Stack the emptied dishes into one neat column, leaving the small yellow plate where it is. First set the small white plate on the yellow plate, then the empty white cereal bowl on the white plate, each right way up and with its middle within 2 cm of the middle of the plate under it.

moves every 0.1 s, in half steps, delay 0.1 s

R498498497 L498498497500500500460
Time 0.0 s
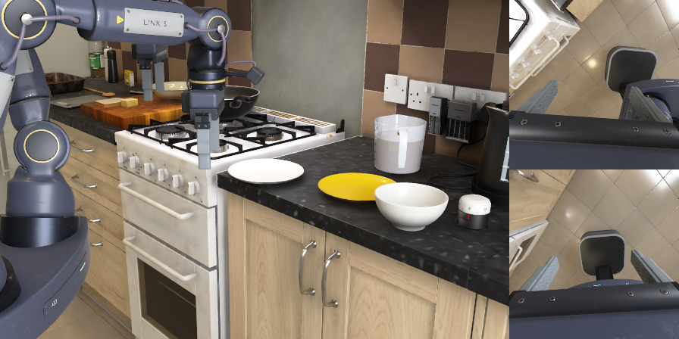C518 R477581504500600500493500400110e414512458 L438568595500600500493500400110e364508570

L504508499503504498460
L517522499509508495460
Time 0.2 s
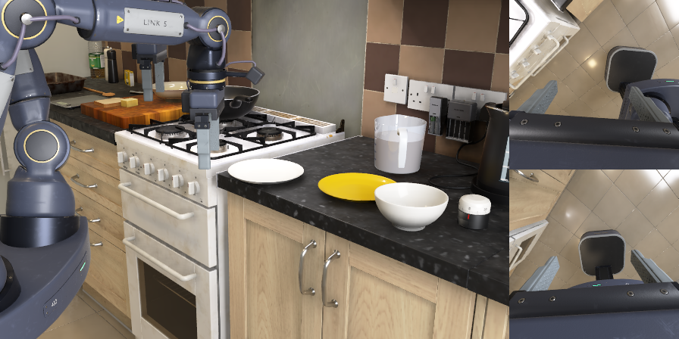C518 R477581504500600500493500400110e414512458 L438569595500600500492500400110e364508570

L533538500517514492460
L546552500521522489462
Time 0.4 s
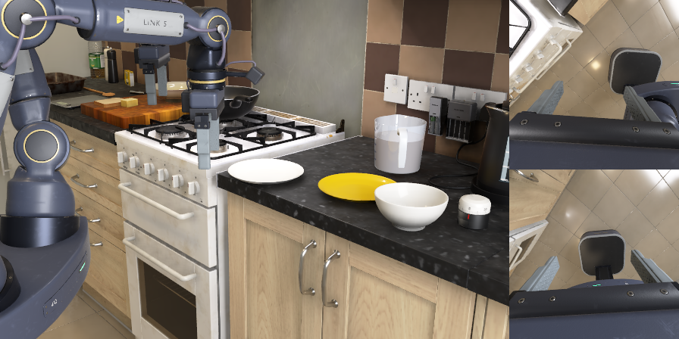C518 R477581504500600500493500400110e414512458 L441572596502600504489505401085e364508571

L554562501526526488500
L556564500527526486500
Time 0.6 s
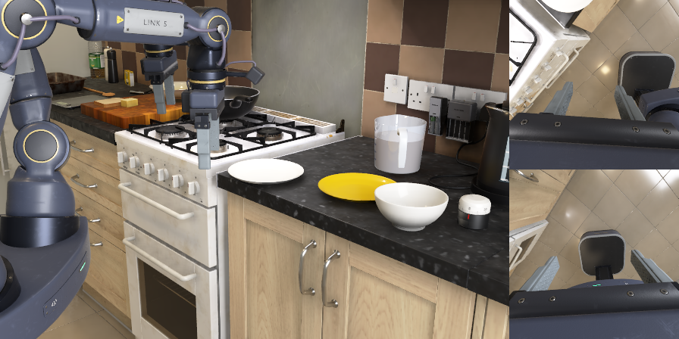C518 R477581504500600500493500400110e414512458 L446578596507599512480514403056e366508572

L557562502527524486500
L558564501526524485500
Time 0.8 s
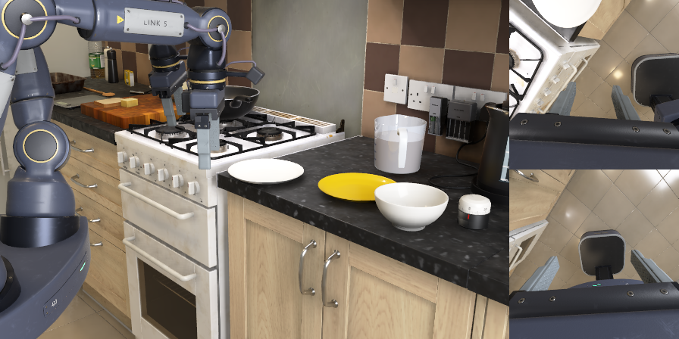C518 R477581504500600500493500400110e414512458 L453585596513597521473524407054e369508573

L558562501526526485500
L557562502527526486500
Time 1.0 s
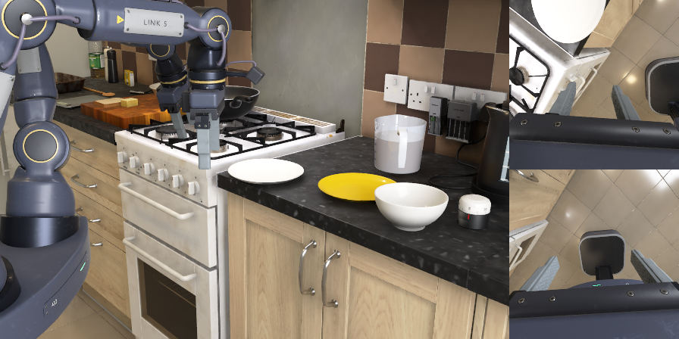C518 R477581504500600500493500400110e414512458 L459592596520594529466534412054e374508574

L558562501527526486500
L558562501527526486500
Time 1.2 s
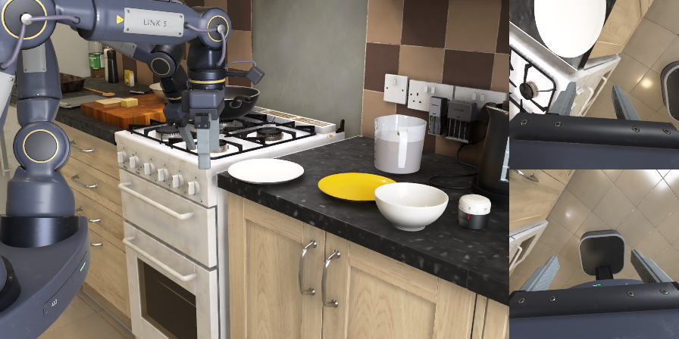C518 R477581504500600500493500400110e414512458 L465598596527590535460544420054e379507576

L557562499526526485500
L557562499526526485500
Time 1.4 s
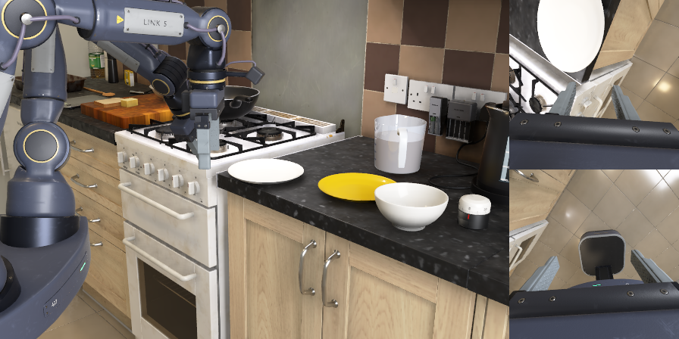C518 R477581504500600500493500400110e414512458 L472605596535584541455553429054e387508578

L557560499527524486500
L557558499527524486500
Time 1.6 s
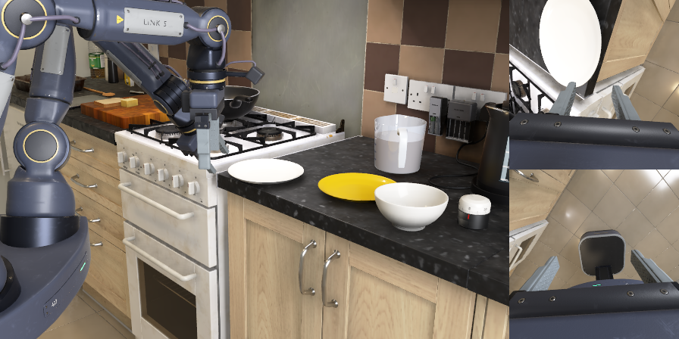C518 R477581504500600500493500400110e414512458 L478612596543579544451562438054e396510580

L550550497523522487500
L539538498517518489500
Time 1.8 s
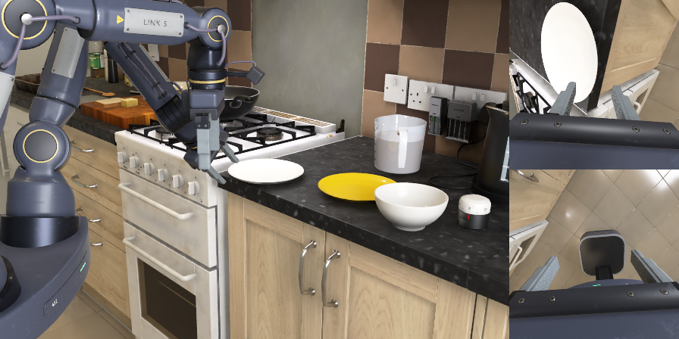C518 R477581504500600500493500400110e414512458 L484618596551572547449569449054e406513582

L522518499510510493500
L507506500
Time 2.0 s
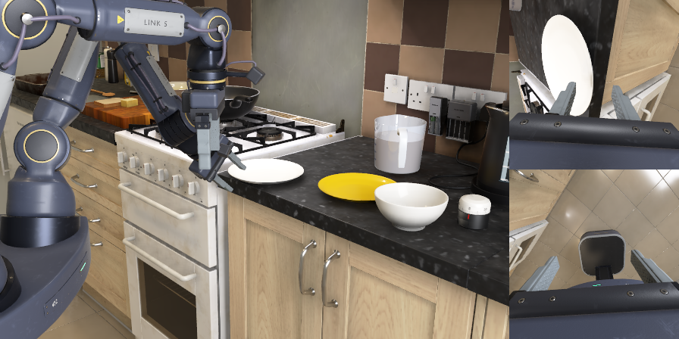C518 R477581504500600500493500400110e414512458 L488622596555568548448573455054e414516583

L500498500502500499500
hold
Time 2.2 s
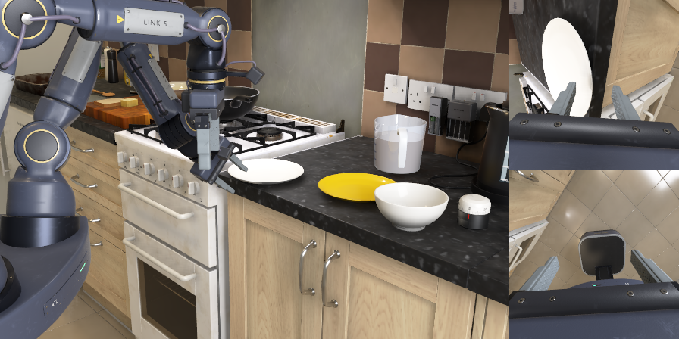C518 R477581504500600500493500400110e414512458 L488622596556567548449574456054e416517584

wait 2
L498498497
L496496495
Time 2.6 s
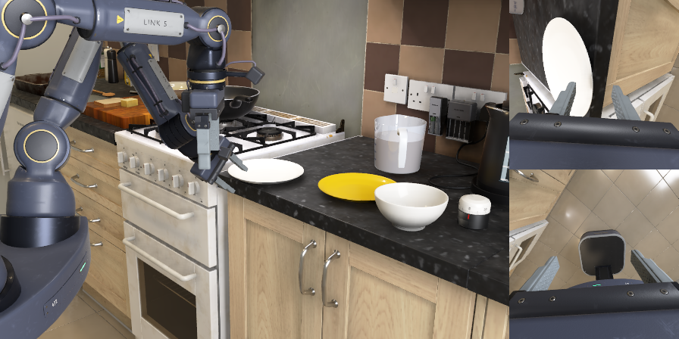C518 R477581504500600500493500400110e414512458 L488622596556567548449574456054e416517584

hold
hold
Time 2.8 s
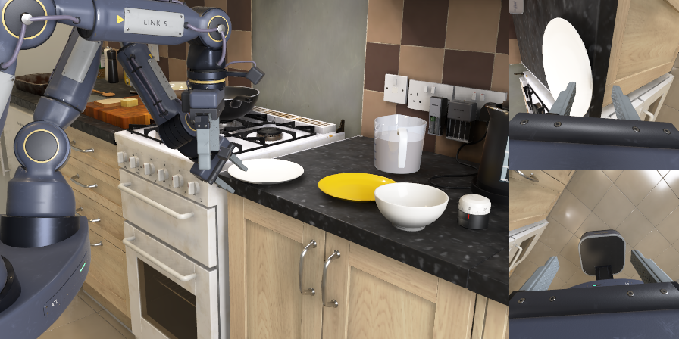C518 R477581504500600500493500400110e414512458 L488622595556567548449574456054e416517583

L497498500
hold
L498502501
L499514506
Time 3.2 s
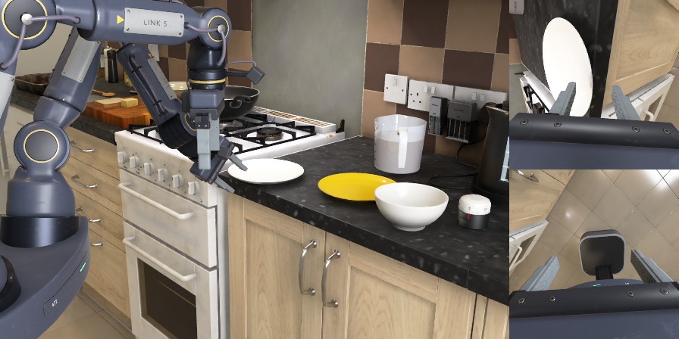C518 R477581504500600500493500400110e414512458 L488622595556567548449574456054e416517583

L502526509502500499500
L500528507
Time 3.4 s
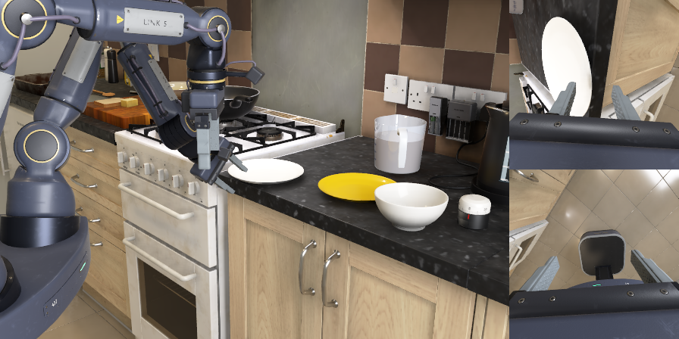C518 R477581504500600500493500400110e414512458 L488624596556567548449574456054e417518584

L498524504
L494514499505500494500
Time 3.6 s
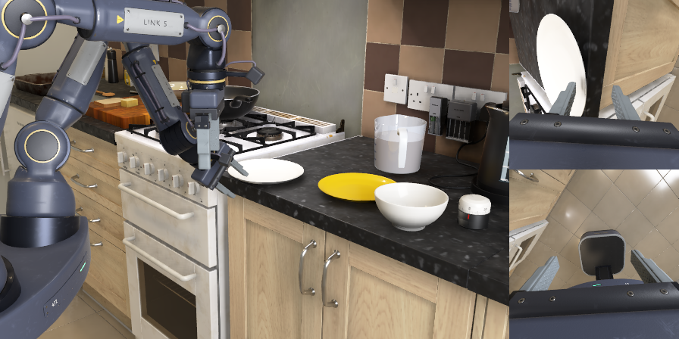C518 R477581504500600500493500400110e414512458 L489627597556567548449574457054e420520585

L494508495510500487500
L492506493512500486500
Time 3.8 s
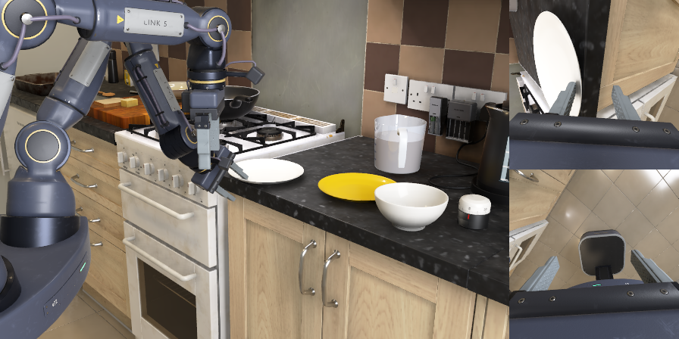C518 R477581504500600500493500400110e414512458 L488628597558565549451576458055e422521586

L492506493513500487500
L492506493511500489500
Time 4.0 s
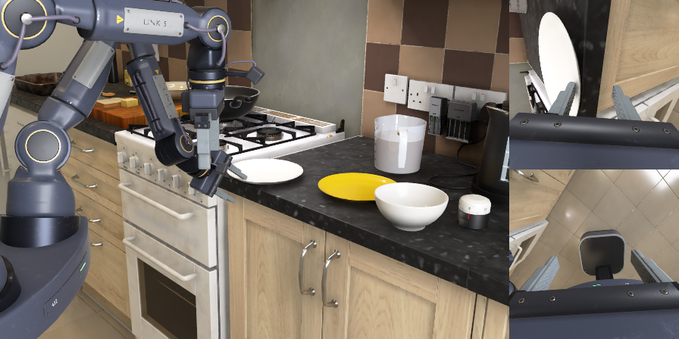C518 R477581504500600500493500400110e414512458 L488629597561559552455581462056e425523587

L492502493510500490500
L500490500509500488500
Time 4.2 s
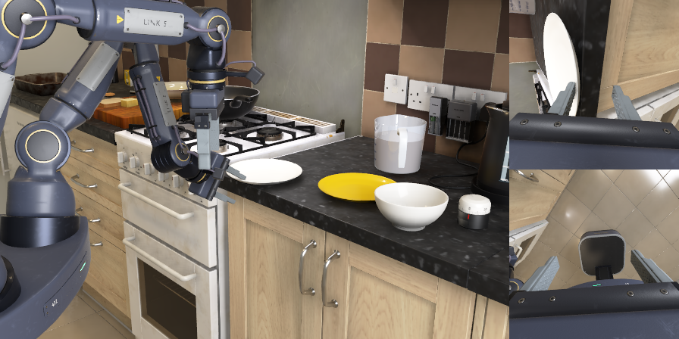C518 R477581504500600500493500400110e414512458 L488629597564553555459585466056e429526587

L508480507512500486467
L511472511513500485500
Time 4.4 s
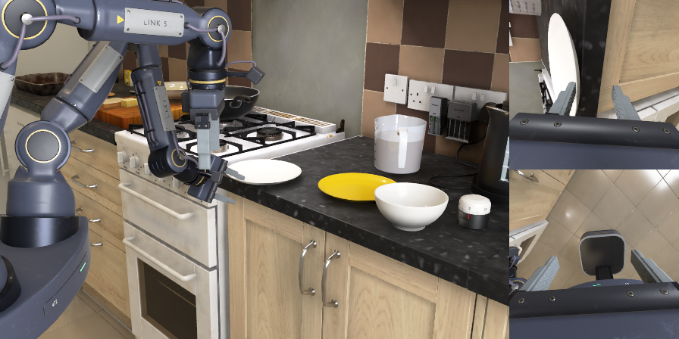C518 R477581504500600500493500400110e414512458 L488629597566549557463587468054e431528587

L512474509512500486500
L506484505508500491500
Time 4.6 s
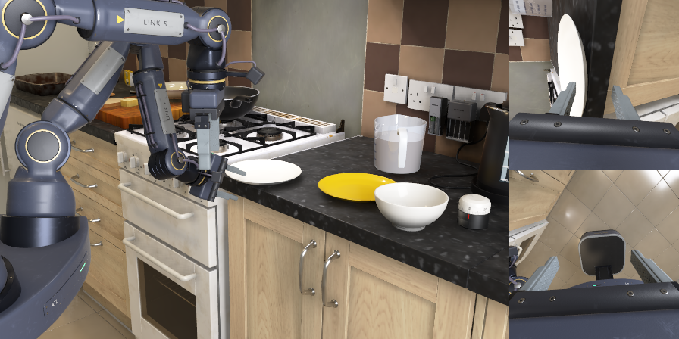C518 R477581504500600500493500400110e414512458 L489626598569542559468591473054e432529587

hold
hold
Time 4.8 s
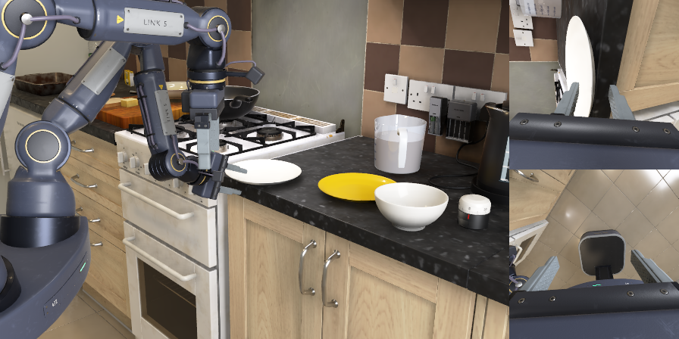C518 R477581504500600500493500400110e414512458 L490624599570538560471593475038e433529587

L498498497500500500477
hold
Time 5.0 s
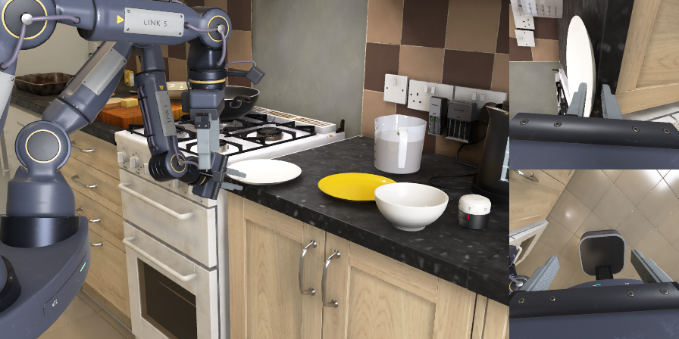C518 R477581504500600500493500400110e414512458 L490624599571537560472593476022e433530587

hold
hold
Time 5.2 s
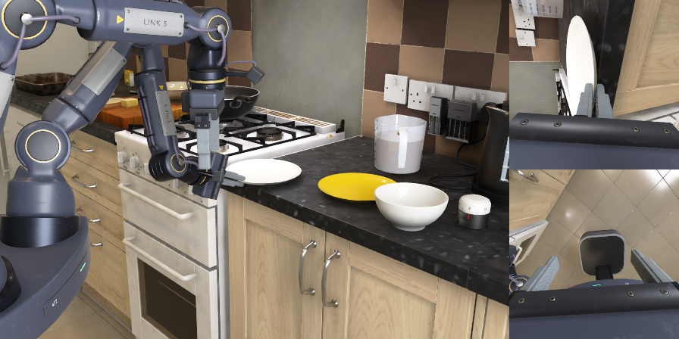C518 R477581504500600500493500400110e414512458 L490624599571537560472593476005e433529587

L497496500
L497484500
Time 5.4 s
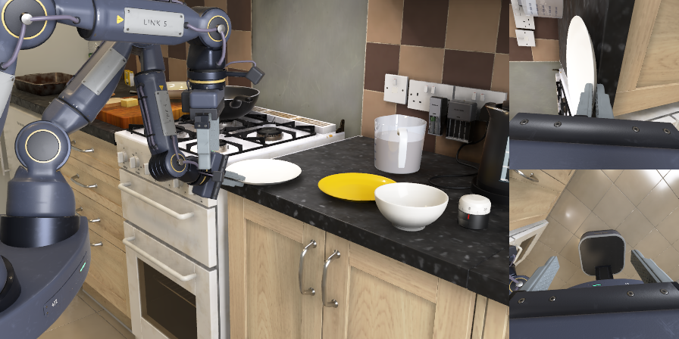C518 R477581504500600500493500400110e414512458 L490624599570537560472593476005e433529587

L497470500
L498452497
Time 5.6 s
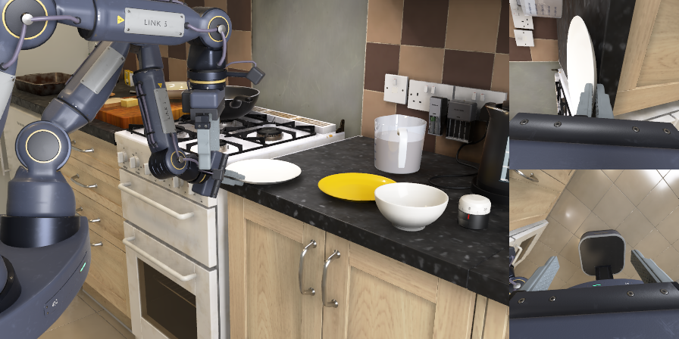C518 R477581504500600500493500400110e414512458 L490623599570539560471592475005e431528587

L498446497
L499450496
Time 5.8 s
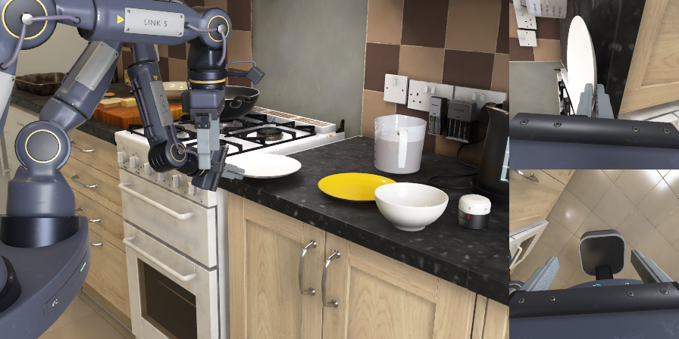C518 R477581504500600500493500400110e414512458 L490618599570539560471592475005e427525586

L500464497504500495500
L499480498
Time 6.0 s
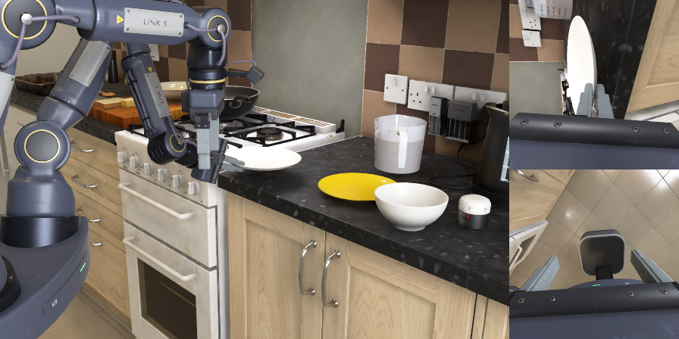C518 R477581504500600500493500400110e414512458 L490613599570538560471592475005e422521585

hold
L499496498502500499500
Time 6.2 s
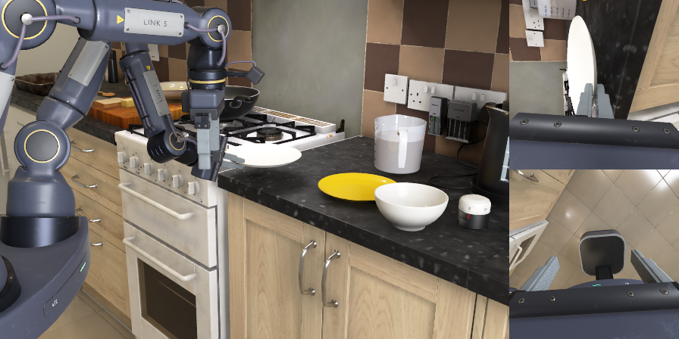C518 R477581504500600500493500400110e414512458 L490612599571537560472593475005e421520585

hold
L502496496
L519494488502500499500
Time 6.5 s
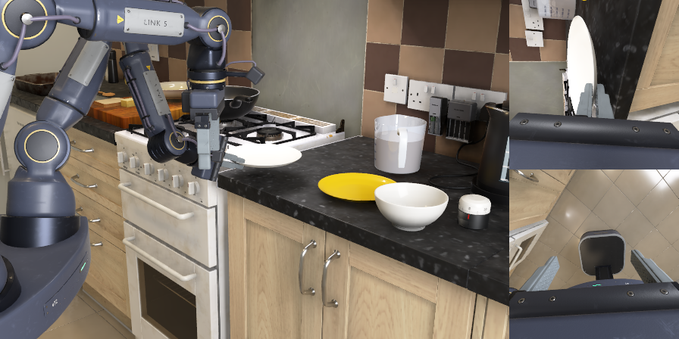C518 R477581504500600500493500400110e414512458 L490612599570538560472593475005e421520585

L539492478
L566492464500500500500
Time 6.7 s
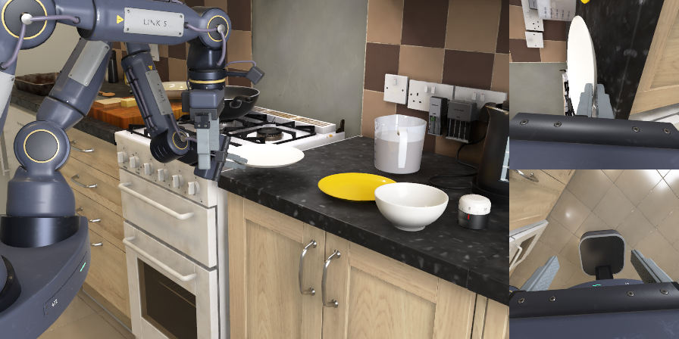C518 R477581504500600500493500400110e414512458 L493612597570538560471593475005e422520584

L584492455498500501500
L595492447498502501500
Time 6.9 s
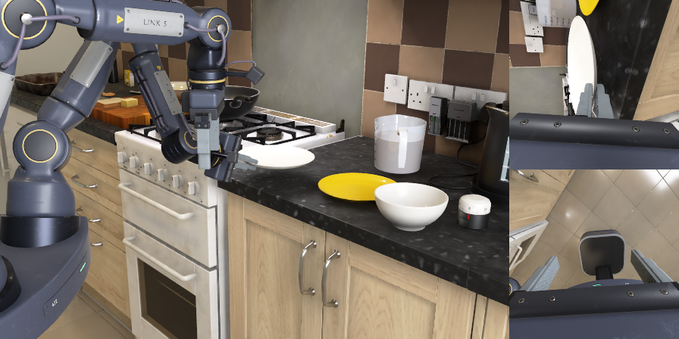C518 R477581504500600500493500400110e414512458 L501612594570539560471592475005e426522583

L597490446498502501500
L601490445498502501500
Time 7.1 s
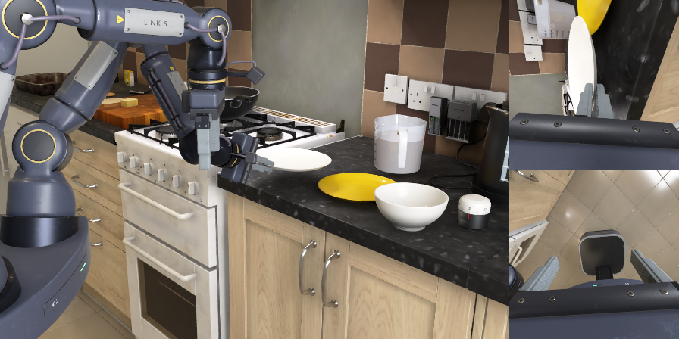C518 R477581504500600500493500400110e414512458 L511612588569541560469591474006e431524580

L600490446498500501500
L601490445498500501500
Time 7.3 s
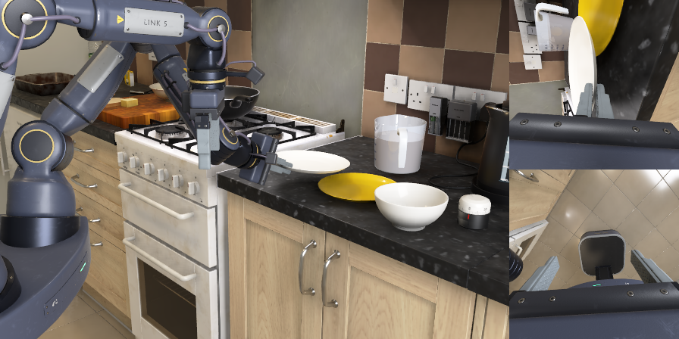C518 R477581504500600500493500400110e414512458 L522611582569542559468591472006e436527577

L600490446498502501500
L597492448498502501500e554548471
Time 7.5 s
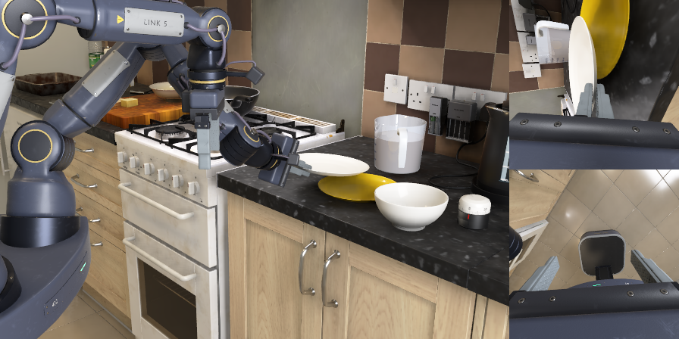C518 R477581504500600500493500400110e414512458 L533610577568544559467590471006e442530573

L589500452497500500500
L557524469499500498500
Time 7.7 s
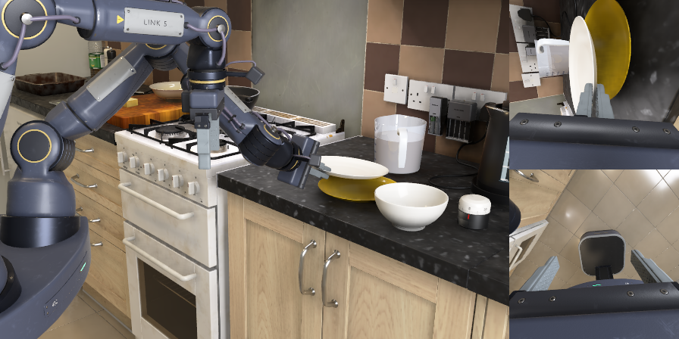C518 R477581504500600500493500400110e414512458 L543610571567546558465589470006e448535570

L527540482
L506538495
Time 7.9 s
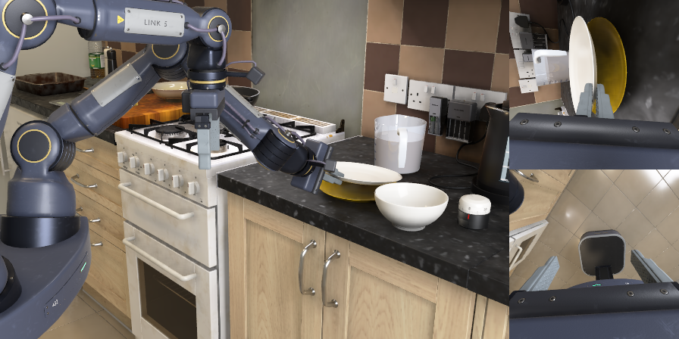C518 R477581504500600500493500400110e414512458 L548614568567547558465588469006e452540567

L500522500
hold
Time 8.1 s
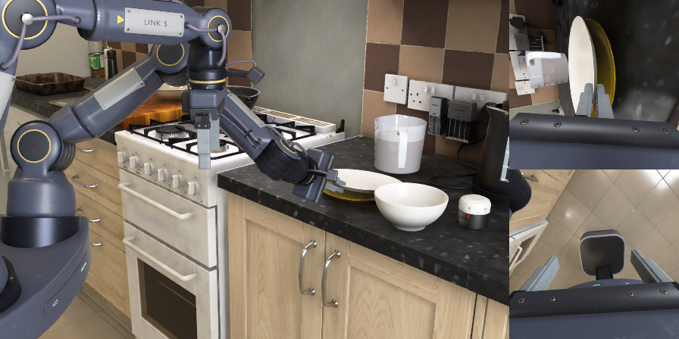C518 R477581504500600500493500400110e414512458 L549618568567546558465589469005e455543566

L497502500
hold
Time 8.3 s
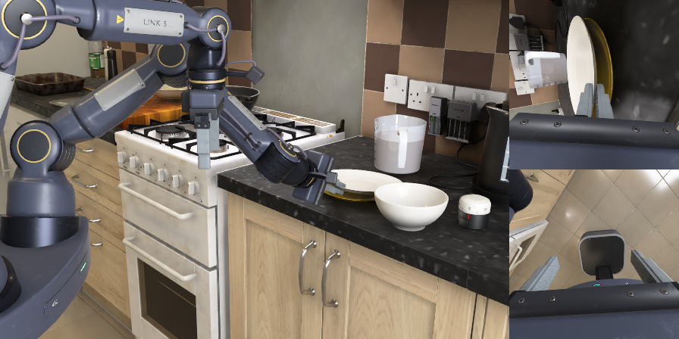C518 R477581504500600500493500400110e414512458 L549619568568546558466589470005e455544566

L497498500
hold
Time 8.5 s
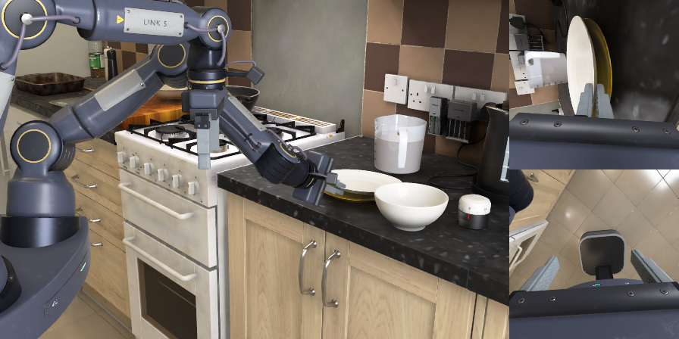C518 R477581504500600500493500400110e414512458 L549619568568546558466589470005e455544566

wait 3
L498498501500500503510
L498498501500500503507
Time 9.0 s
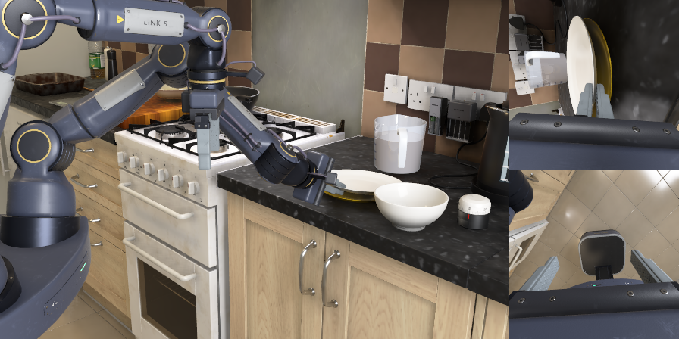C518 R477581504500600500493500400110e414512458 L549619568568546558466589470005e455544566

hold
hold
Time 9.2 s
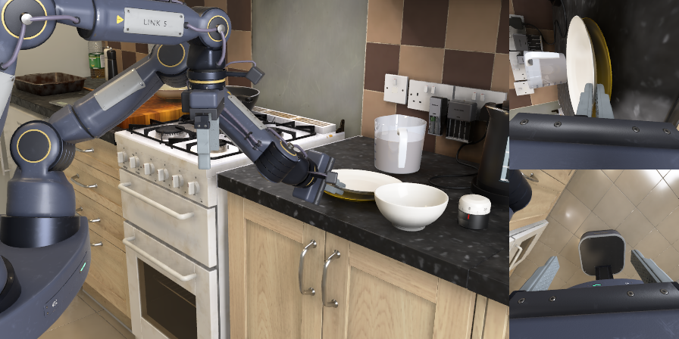C518 R477581504500600500493500400110e414512458 L549619568567546557465589470005e455544566

hold
hold
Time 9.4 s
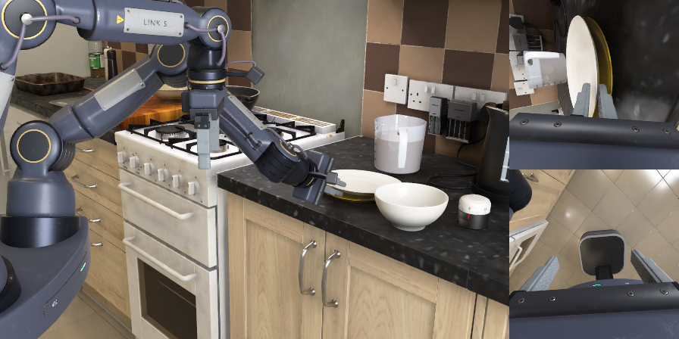C518 R477581504500600500493500400110e414512458 L549619568567547558465589470016e455544566

L497496500497500502500
L498496501489500511500
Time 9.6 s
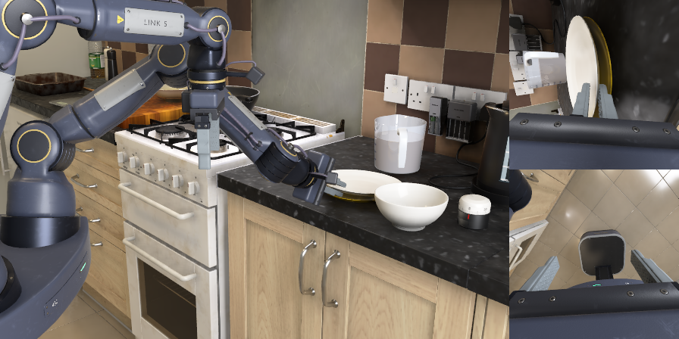C518 R477581504500600500493500400110e414512458 L549619568567547557464588470013e455544566

L497496500480500523500
L495494494474500528500
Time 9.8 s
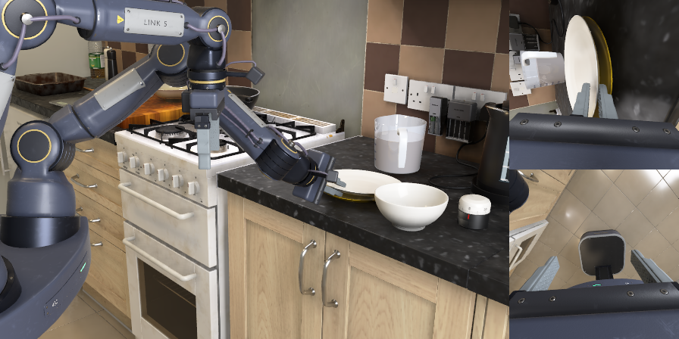C518 R477581504500600500493500400110e414512458 L549619569565551556461586467013e454544567

L490492487472500529500
L485488484475500529500
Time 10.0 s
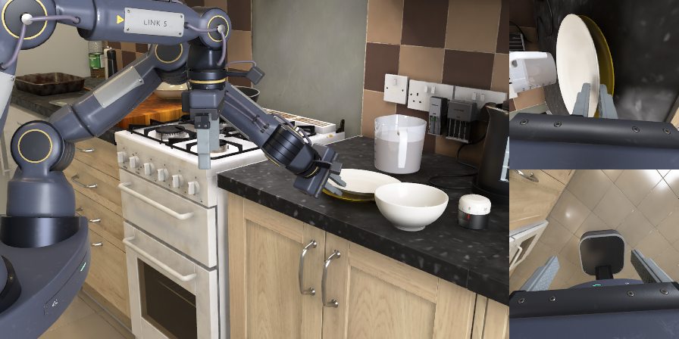C518 R477581504500600500493500400110e414512458 L548619568559563551453578459013e453543570

L479484483475500527500
L473482478480500520500
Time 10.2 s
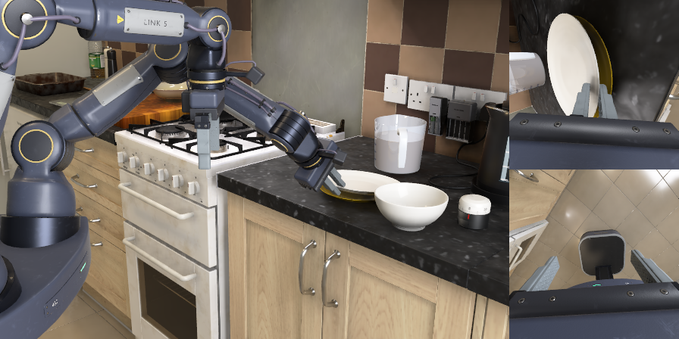C518 R477581504500600500493500400110e414512458 L547618567552573545445568452013e452543572

L471476472488502514526
L475460461491506512500
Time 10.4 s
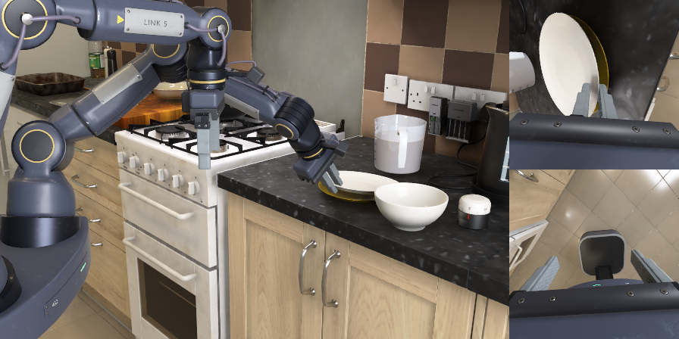C518 R477581504500600500493500400110e414512458 L545616565545580539440560447013e451542574

L487448457493512510500
L505460448495522509500
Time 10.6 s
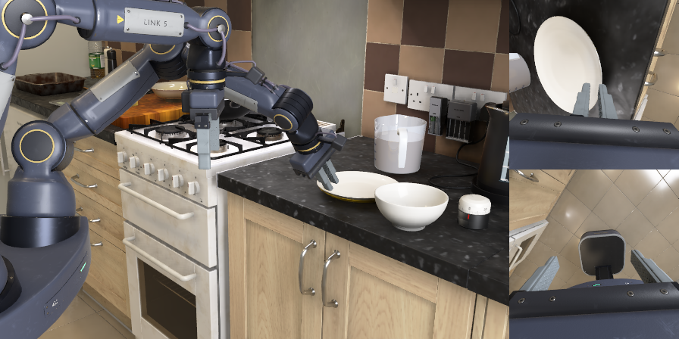C518 R477581504500600500493500400110e414512458 L542613561542583535436555446014e450540574

L522474440496530508500e517520489
L531484436498534507500
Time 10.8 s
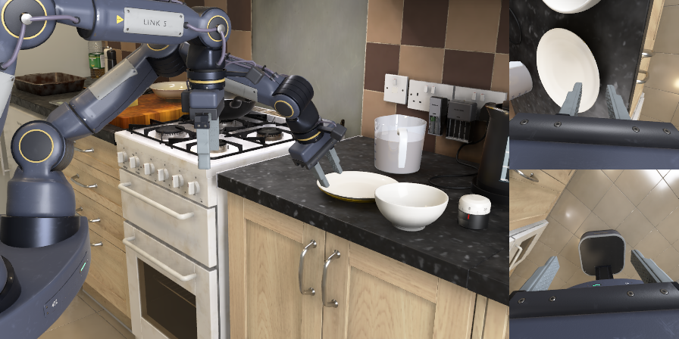C518 R477580504500600500493500400110e414512458 L542608556542586530430552450039e450539573

L531484436498536507500
R497498500 L530484434496538508500
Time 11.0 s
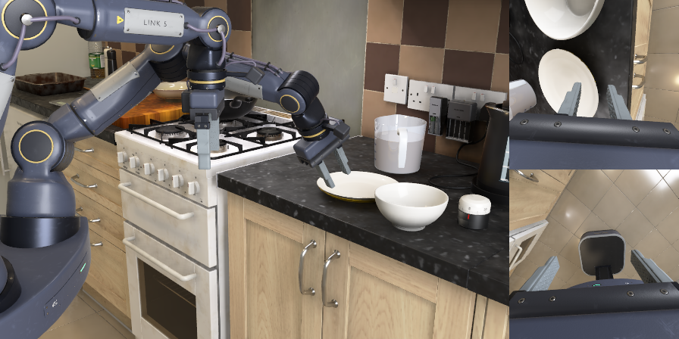C518 R477581504500600500493500400110e414512458 L546607550543587524423549458039e452542572

L530484437496536508500
L530484437496534505500
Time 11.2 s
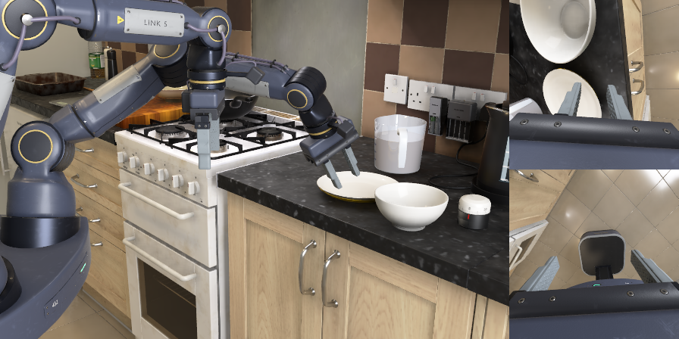C518 R477581504500600500493500400110e414512458 L549605543542589517417546469039e454545569

L526486442496532505500
L519488453498526504500
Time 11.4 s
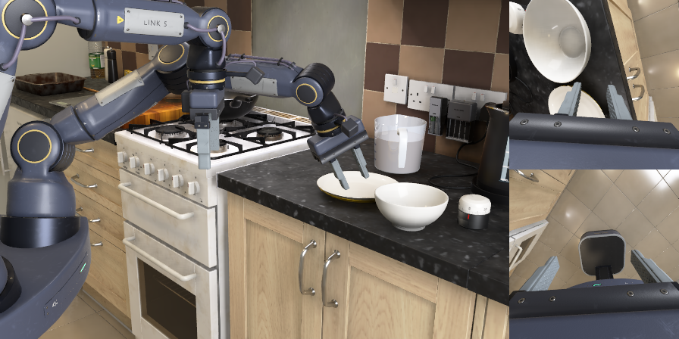C518 R477581504500600500493500400110e414512458 L552604536542590511412543479039e457548565

L513490467500518503500
L505494484
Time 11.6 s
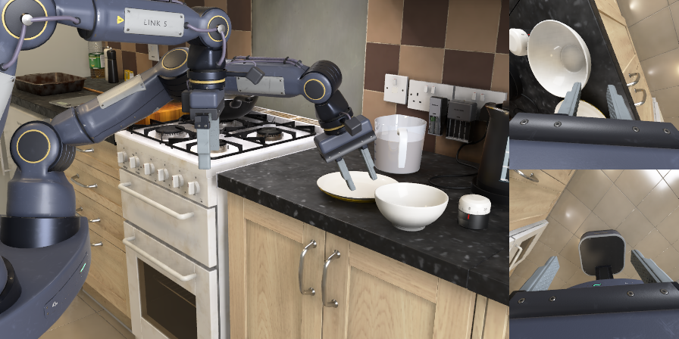C518 R477581504500600500493500400110e414512458 L555603531541591506410541488039e459551561

L501496494500502500500
hold
